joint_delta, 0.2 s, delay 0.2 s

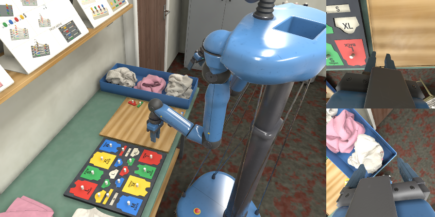R joints 12 10 125 0 -110 0, 517 -308 227, 41 -9 -91, -21 -98 0, 94. L joints 11 -11 121 0 -110 -1, 355 270 68, -1 1 -100, 17 -99 -1, 28. Torso joints 717. Base. Camera -355 1058 1105, 51 -60 -62, -75 -66 2

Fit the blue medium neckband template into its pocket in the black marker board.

R500500500501500500500 L279530470505501713500 B500500500
